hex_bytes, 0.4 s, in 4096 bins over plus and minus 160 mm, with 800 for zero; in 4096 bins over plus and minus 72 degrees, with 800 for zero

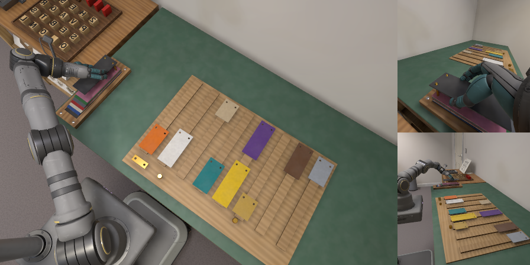R -328 766 511, 39 75 53, 87 -11 -48, 49, tips 12 6 105, 18 65 105, 4 72 106. Base. Camera 1702, 4 94 34, 100 -4 0

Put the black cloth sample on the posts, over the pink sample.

7F680081380080080091D800800800800800800800800800800800800
